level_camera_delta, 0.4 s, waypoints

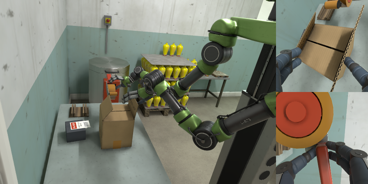R -140 536 1293, -90 3 -44, 3 -99 -13, 15, tips 0 -16 144, 12 16 146, -12 17 146. L 14 496 952, -66 69 29, 71 46 53, 85, tips 0 53 145, 12 -49 147, -12 -49 146. Base. Camera 785, 5 41 91, 99 -11 0

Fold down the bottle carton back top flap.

R504595485499501499485t500528486i500475487m500475488 L428532482502500489487t500498500i500500500m500500500 B500500500
